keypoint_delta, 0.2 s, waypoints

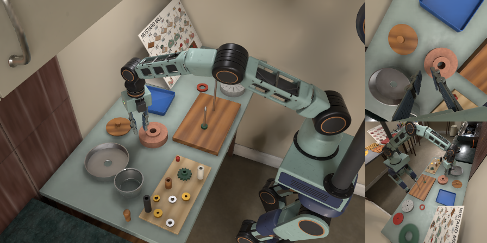R -168 982 925, -1 100 0, 88 1 47, 30. Base. Camera 1070, 0 72 70, 100 0 0

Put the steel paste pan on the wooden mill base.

R490502485 B500500500
